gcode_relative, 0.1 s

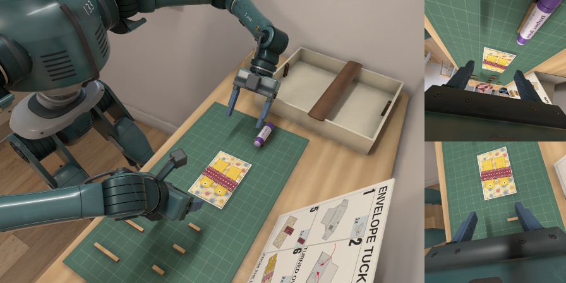R 485 -109 104, 1 61 -79, 100 0 1, 75. L 485 176 107, 1 -62 -79, 100 1 1, 79. Base. Camera 727 -378 665, -36 57 -74, 85 53 0

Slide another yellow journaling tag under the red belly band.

T1 G91 G1 X0.0 Y0.0 Z0.0 A0.2 B-0.1 C0.0 S110.0
T2 G91 G1 X0.1 Y0.3 Z0.4 A0.1 B0.2 C0.0 S109.9
